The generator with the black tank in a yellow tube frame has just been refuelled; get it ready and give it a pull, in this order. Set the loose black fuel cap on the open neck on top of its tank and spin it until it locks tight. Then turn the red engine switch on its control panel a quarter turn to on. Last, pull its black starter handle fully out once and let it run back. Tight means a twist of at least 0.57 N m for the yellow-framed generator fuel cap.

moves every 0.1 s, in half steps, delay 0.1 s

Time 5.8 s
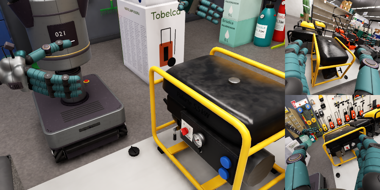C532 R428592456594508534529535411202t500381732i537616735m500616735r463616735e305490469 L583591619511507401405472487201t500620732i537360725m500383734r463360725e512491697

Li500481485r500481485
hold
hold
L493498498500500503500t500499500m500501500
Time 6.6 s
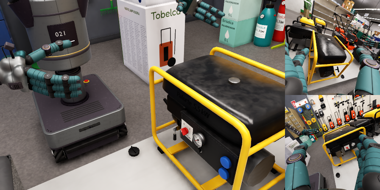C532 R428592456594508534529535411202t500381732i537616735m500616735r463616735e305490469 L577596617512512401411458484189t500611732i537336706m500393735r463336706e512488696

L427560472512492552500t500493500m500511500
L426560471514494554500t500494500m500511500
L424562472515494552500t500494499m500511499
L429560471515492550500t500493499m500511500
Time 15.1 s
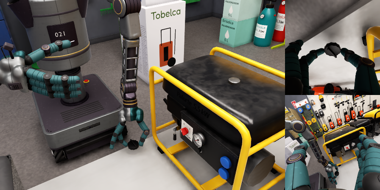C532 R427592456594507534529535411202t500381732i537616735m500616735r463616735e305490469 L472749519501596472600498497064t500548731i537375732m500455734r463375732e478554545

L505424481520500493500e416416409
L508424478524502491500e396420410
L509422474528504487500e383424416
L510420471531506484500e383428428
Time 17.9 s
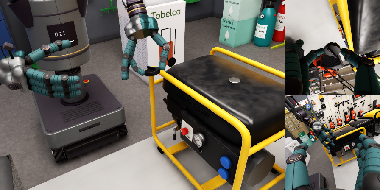C532 R427592456594508534529535411202t500381732i537616735m500616735r463616735e305490469 L507616493520585452598484511064t500548731i537376732m500455734r463376732e457436547

L615470500473472517500
L619480499479474518500
L618490498484474518500
L619494499490474519500
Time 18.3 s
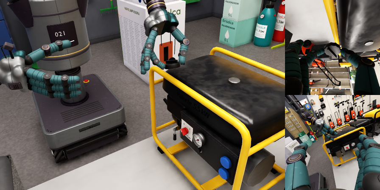C532 R427592456594508534529535411202t500381732i537616735m500616735r463616735e305489469 L533611492521578441594501535064t500548731i537376732m500455734r463376732e485438567

L611494499495474519500
L604492499500476518500
L587490501500478516500
L560490500501484510500
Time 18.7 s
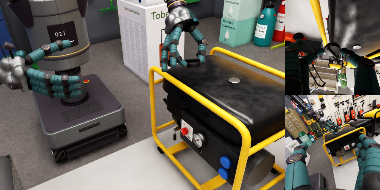C532 R427592456594508534529535411202t500381732i537616735m500616735r463616735e305489469 L554610492521580444585514551064t500548731i537376732m500455734r463376732e500443582

L534492500501490504500
L523494499501492504500
L523496499501492504500
L523496499501494504500
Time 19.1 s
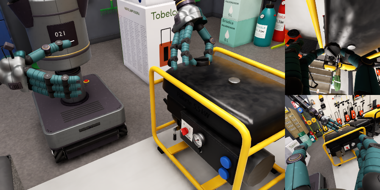C532 R427592456594508534529535411202t500381732i537616735m500616735r463616735e305489469 L559610492521582447581516556064t500548731i537376732m500455734r463376732e504445588

L517500499501494504500e545540554
L524494501500492503500e551546567
L524490498500492503500e549550568
L531486500500492503500e541546555
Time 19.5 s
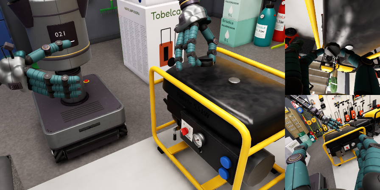C532 R427592456594508534529535411202t500381732i537616735m500616735r463616735e305490469 L564610491522584450577517561064t500548731i537376732m500455734r463376732e513451599

L531490497501490507500e537552545
L569488495506476510500e533560517
L591484487514464514500e527570485
L592482483522458513500e510562447
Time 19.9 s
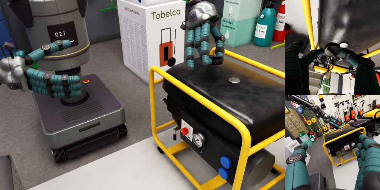C532 R427592456594508534529535411202t500381732i537616735m500616735r463616735e305490469 L575607490523587456568518571064t500548731i537376732m500455734r463376732e519459608

L577484483523460509500
L561484483524464501500
L548484486522468495500
L535486486518474493500
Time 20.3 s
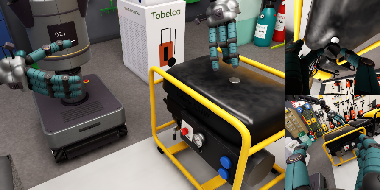C532 R428592456594508534529535411202t500381732i537616735m500616735r463616735e305489469 L592605488525595480543507590064t500548731i537376732m500455734r463376732e519472592

L528488490515480493500
R500496503 L513492494
hold
R500496503 L500496503501500494500
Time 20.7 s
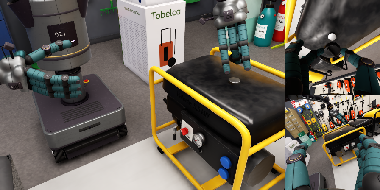C532 R428592456594508534529535411202t500381732i537616735m500616735r463616735e305489469 L596604487528595489535500594064t500548731i537376732m500455734r463376732e516476583

hold
hold
R498498501 L498496501
hold
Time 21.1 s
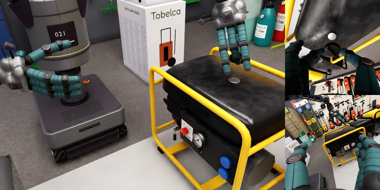C532 R427592456594508534529535411202t500381732i537616735m500616735r463616735e305490469 L595604486529595489535500594064t500548731i537376732m500455734r463376732e516475583

R498496501 L490512503
L478536505
L472554507
L474552506
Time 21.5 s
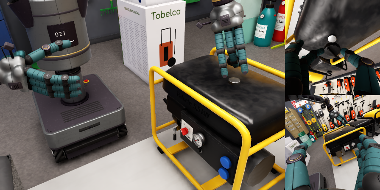C532 R427592456594508534529535411202t500381732i537616735m500616735r463616735e305490469 L592611487529595489535500594064t500548731i537376732m500455734r463376732e516477582

L481544505
L490540503
L498536501
L506530498
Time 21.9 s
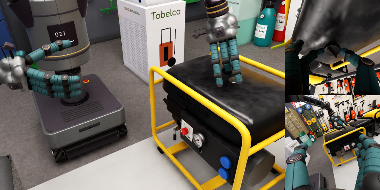C532 R427592456594508534529535411202t500381732i537616735m500616735r463616735e305489469 L590621488529595490535500594064t500548731i537376732m500455734r463376732e517481581

L512522495
L512518495
L512512495
L510510497
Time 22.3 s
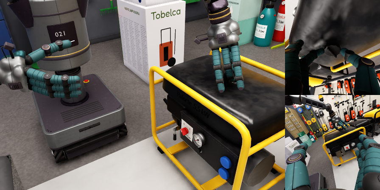C532 R427592456594508534529535411202t500381732i537616735m500616735r463616735e305489469 L593625486529595490535500594064t500548731i537376732m500455734r463376732e517486579

L509506498
L509504498
L506502501
hold
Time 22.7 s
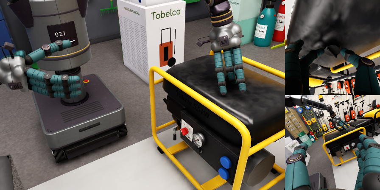C532 R427592456594508534529535411202t500381732i537616735m500616735r463616735e305489469 L595627486529595490535500594064t500548731i537376732m500455733r463376732e517490578

hold
L502500499
L504500499
L506500498
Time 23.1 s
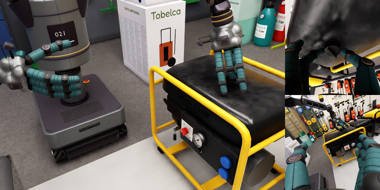C532 R427592456594508534529535411202t500381732i537616735m500616735r463616735e305490469 L595627486529595489535500594064t500548731i537376732m500456733r463376732e517490578

hold
hold
L507502499502496512500t500478494m500532491
L510502499504494523500t500493499m500511498
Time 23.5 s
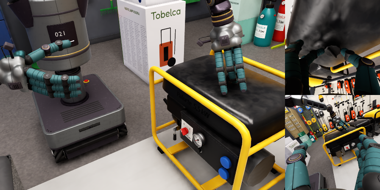C532 R427592456594508534529535411202t500381732i537616735m500616735r463616735e305490469 L595627486526596490534500594064t500548731i537376732m500455733r463376732e517493577

L510504499505492525500t500501500m500500501
L507506502501494517500t500501500m500499500
L506506501502494512500t500501500
L503504503502494512500
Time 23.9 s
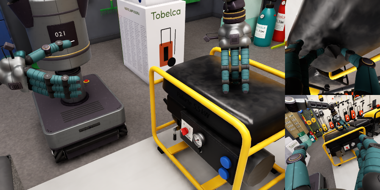C532 R428592456594508534529535411202t500381732i537616735m500616735r463616735e305489469 L596628485511599493530503595069t500550731i537376732m500453734r463376732e514509571

L497500503502496509500
hold
L494498505
hold
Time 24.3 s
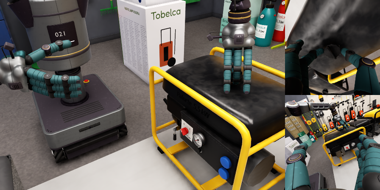C532 R428592456594508534529535411202t500381732i537616735m500616735r463616735e305489469 L596628485507600494529504596069t500550731i537376732m500453734r463376732e510517565

Lm500503499
Lt500499500i500470483m500500501r500471483
Lt500496500i500460474m500499501r500460474
hold
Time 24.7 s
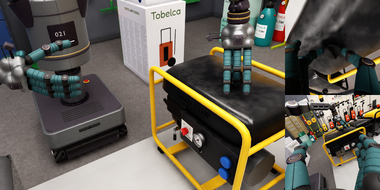C532 R427592456594508534529535411202t500381732i537616735m500616735r463616735e305489469 L596629485507600494528503596069t500550731i537350718m500452734r463350718e511517566

Lt500498500i500487489m500505499r500486489
Lt500488497i500503502m500521495r500503502
Lt500478494i500510508m500537489r500510508
Lt500473492i500510508m500542486r500510508
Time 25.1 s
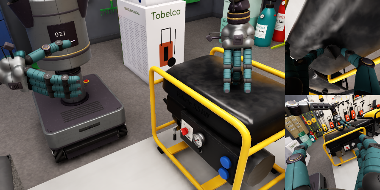C532 R427592456594508534529535411202t500381732i537616735m500616735r463616735e305489469 L596629485507600494528503596064t500548731i537343712m500455734r463342712e511517566

L495494504502522499500i500510508r500510508
L495494504503550497500t500471492i500510507m500542486r500510507
L495494504506574495500i500511507r500511507
L495494504508588494500i500511507r500511507e492520494
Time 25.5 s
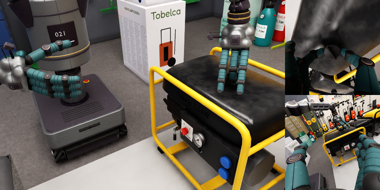C532 R428592456594508534529535411202t500381732i537616735m500616735r463616735e305489469 L596629485507600494550502587064t500547731i537354720m500455734r463353720e510518565

L497494505509596492500i500511506r500511506
L498494507509598492500i500511506m500541487r500511506
L498492507511598491500i500511506r500511506
L498492507509596489500i500510505r500510505
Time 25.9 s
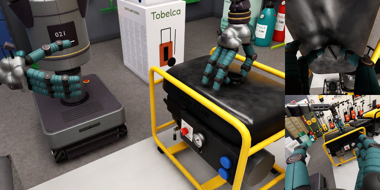C532 R428592456594508534529535411202t500381732i537616735m500616735r463616735e305489469 L596629485504600493597497524064t500549732i537369729m500456733r463369729e510520565

L499492506510596487500
L501492507510596487500t500469490m500538488
L502492506510596487500
L504492505508596485500t500468490m500536490
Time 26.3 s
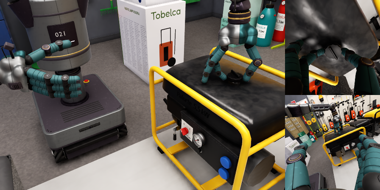C532 R428592456594508534529535411202t500381732i537616735m500616735r463616735e305489469 L595629485504600494589494454064t500551733i537375732m500459732r463375732e509521565

L505490503507596486500
L507490502505596488500
L506490501505594488500
L506490501505596488500
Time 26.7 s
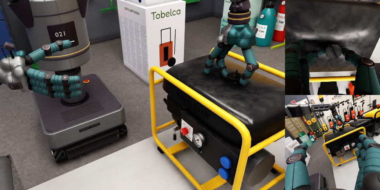C532 R428592456594508534529535411202t500381732i537616735m500616735r463616735e305489469 L595629486505600496537494407064t500551733i537376732m500459732r463375732e509521564

L506490501504596489500
L506492501502596490500
L504492499504596492500t500467490
L503492500504596492500
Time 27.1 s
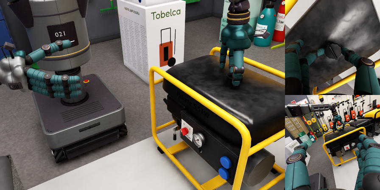C532 R427592456594508534529535411202t500381732i537616735m500616735r463616735e305489469 L595629486506600496466498406064t500549732i537376732m500457733r463375732e510521565

R498498501 L502492499504596492500
L503492503505596493500t500470491m500539487
L503492503505596493500
L503492500505596493500
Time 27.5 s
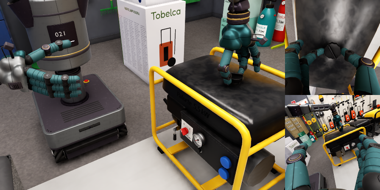C532 R427592456594508534529535411202t500381732i537616735m500616735r463616735e305489469 L595629486506600495413503451063t500547731i537376732m500455735r463375732e511521567

L501490502506596492500
L500490500507596489500
R498496501 L502490499507590489500m500542485
L503490500505584491500
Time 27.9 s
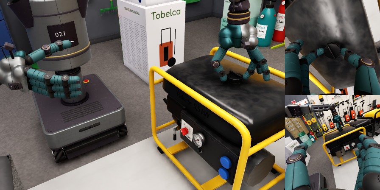C532 R428592456594508534529535411202t500381732i537616735m500616735r463616735e305490469 L596629486506600495401506511063t500546731i537376732m500454735r463375732e511521567

L502490499504572492500
L502490499504560492500
L496490493502542493500
hold
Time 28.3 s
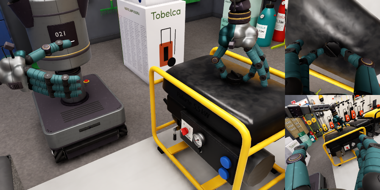C532 R428592456594508534529535411202t500381732i537616735m500616735r463616735e305489469 L597629488506600495417508555061t500546731i537376732m500456735r463375732e510522567

L490490488497510497500
R498498501
Lt500475493m500538487
R508504501500504503500 Lt500488497m500519495
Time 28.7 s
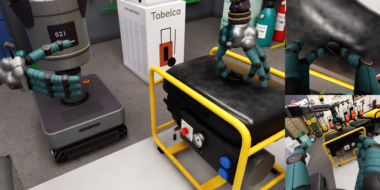C532 R428592456594508534529535411202t500381732i537616735m500616735r463616735e305490469 L597629488507600496418508557061t500546731i537376732m500456735r463375732e511521567

R524514498499508508500 L487490485t500501500m500500501
R538524499497512513500 Lm500499500
R546528498497516515500 Lt500501500m500499500
R547532500497516518500 L491474492t500500499m500499499
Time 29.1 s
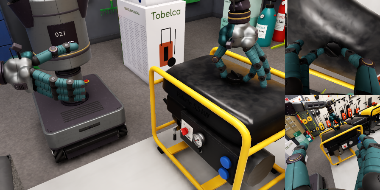C532 R435598455595515526520536409202t500381732i537616735m500616735r463616735e307488469 L596629486507600495419509559068t500550731i537376732m500454736r463375732e511521567

R550534497497516521500 L493442498t500501499m500497499
R544530497495514519500 L491428508t500507500i500482491m500490499r500482491
R531522500497512515500 L484440521496498501500t500509501i500474485m500492500r500474486e538436562
R524518501497510513500 L476462530494494502500t500506501i500475485m500495500r500475485e541446570
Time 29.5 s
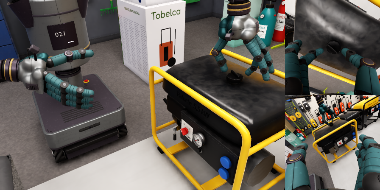C532 R443604454595525518508536407202t500381732i537616735m500616735r463616735e310486468 L596619486509599495420510559078t500554731i537365727m500448735r463365727e516513573

R521516500496508511500 L474466532494494502500i500480485r500482487e533456564
R522516498496506511500 L473466530493494504500i500486489r500487490e527464558
R524520498496508511500 L466474541493492504500i500490492r500490492
R533522499496510511500 L457484554491488505500
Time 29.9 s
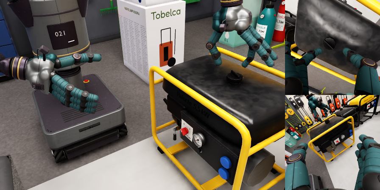C532 R449609453594533512500535406202t500381732i537616735m500616735r463616735e314485468 L591612493511599490417515554084t500558732i537338708m500445735r463339710e525496595

R537524500496510511500 L446488563488486505500r500497497
R540528498495512512500 L440488571488482505500
R541536497492512515500 L432490578487480503500
R544542497492514515500e529530494 L424494584487478503500
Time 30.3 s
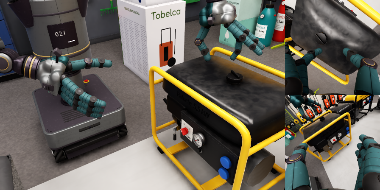C532 R458617453591541505491531405202t500381732i537616735m500616735r463616735e318489467 L579611507515597483412521542084t500558732i537336707m500445735r463336707e528481618

R547544497490514513500 L420498588485478504500
R548546499489514512500 L418502589485476504500i500500499
R547548500486514512500 L418508592485476504500
R544548500486512509500 L420510588484478503500i500499499
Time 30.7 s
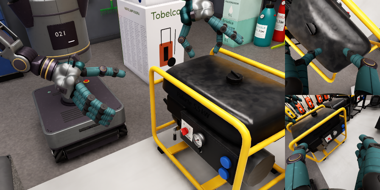C532 R468627452588548494481523405202t500381732i537616735m500616735r463617735e325496466 L563611524521594474407527524084t500558732i537337707m500445735r463336707e524464636

R541548499485512507500 L422514588484480503500e482462562
R539548496484510506500 L424518584485480504500e488486570
R538550499483508504500 L426520586485482504500e494512586
R537548498481508503500 L426526586484482503500e498538603
